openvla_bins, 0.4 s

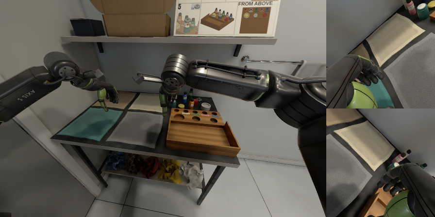R 3 1 480, -4 81 58, -7 -58 81, 54, tips 15 11 125, 21 80 126, 4 81 125, -12 81 122, -27 83 111. L -242 -18 505, 4 82 57, -26 56 -79, 52, tips 15 -13 125, 21 -80 125, 4 -80 125, -12 -82 122, -28 -81 109. Base. Head 8 35. Camera 444, 0 -81 -58

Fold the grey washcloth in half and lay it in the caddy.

105 148 163 129 129 130 108 128 136 127 128 123 127 128 125 127 128 128 128 128 131 129 134 149 157 129 139 134 92 129 117 127 128 134 127 128 131 127 128 129 128 128 128 128 128 128 128 128 128
